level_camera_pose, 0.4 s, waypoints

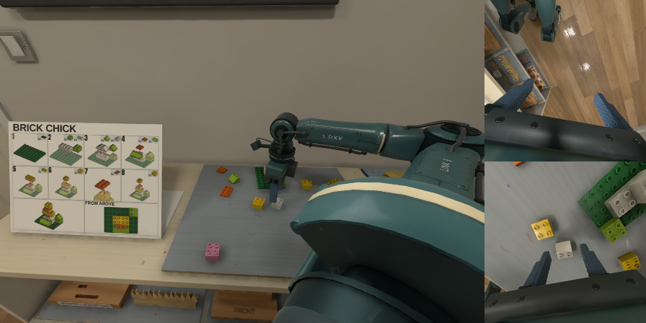R 105 386 439, 0 100 -1, 45 1 89, 54. L -392 168 -153, 0 100 0, -66 0 -75, 110. Base. Head -49 32. Camera 444, 0 53 85, 100 0 0
R526597360500600499545501589054 L402542212500600500434500425110 B500500500 E500500

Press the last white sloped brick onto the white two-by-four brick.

R526600359500600499546500589054
